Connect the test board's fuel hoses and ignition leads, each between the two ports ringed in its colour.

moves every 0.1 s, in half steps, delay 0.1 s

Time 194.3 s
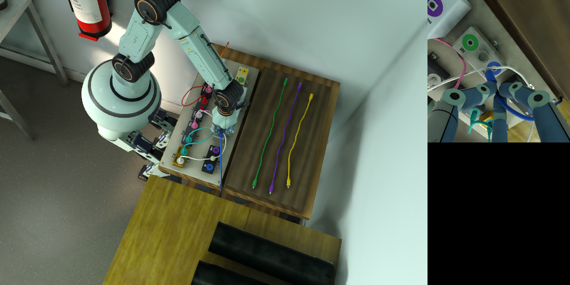C565 R531827419500600500503500400005t500488647i507505647m492506648e475712461

R488508487
R488508487
R493506490
R495502494
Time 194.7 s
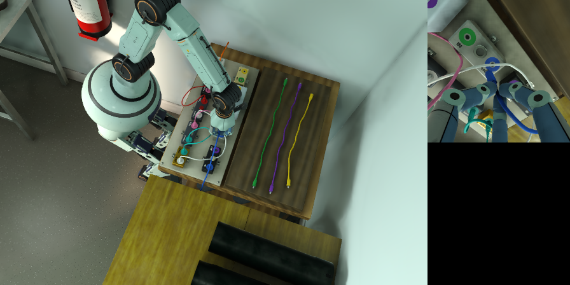C565 R529828417500600500503500400005t500488647i507505647m492506648e476712460

hold
hold
R500502500
hold
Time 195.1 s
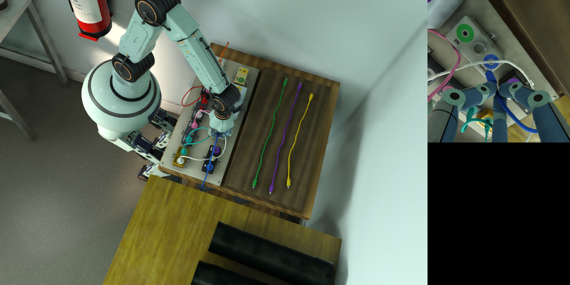C565 R529828416500600500503500400005t500488647i507505647m492506648e476712460

hold
hold
hold
hold
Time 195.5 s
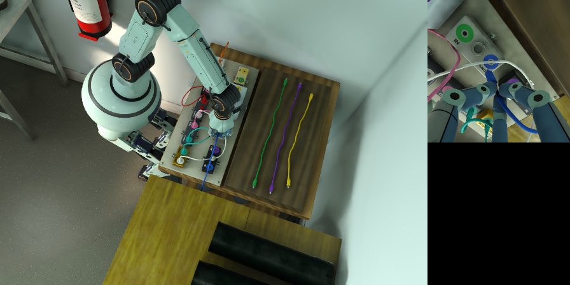C565 R529829416500600500503500400005t500488647i507505647m492506648e476712459

hold
hold
hold
hold
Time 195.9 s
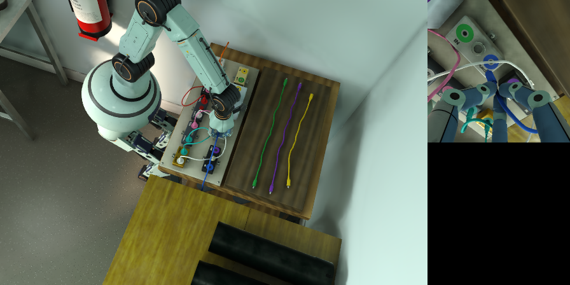C565 R529829416500600500503500400005t500488647i507505647m492506648e476712459

R504502495
R506506491
R504508492
R502506496
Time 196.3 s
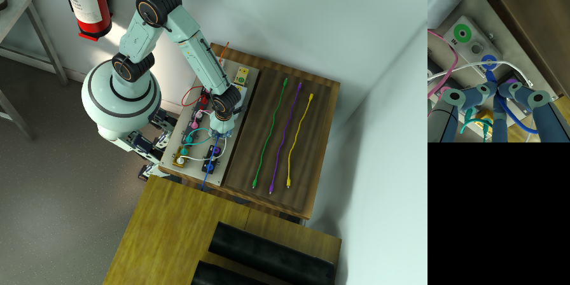C565 R529829415500600500503500400005t500488647i507505647m492506648e477712459

R504504502
R508500507
R511500509
R513500511
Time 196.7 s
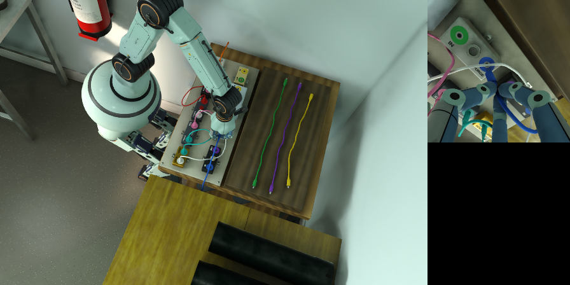C565 R530830415500600500503500400005t500488647i507505647m492506648e478713458

R513500511
R511500509
R510500507
R509500506
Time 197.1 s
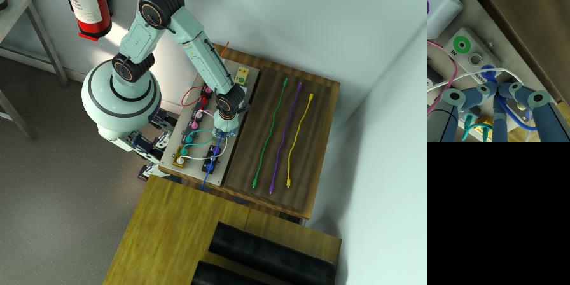C565 R533830417500600500503500400005t500488647i507505647m492506648e479713458

R500496500
R491494494
R487496489
R489498491
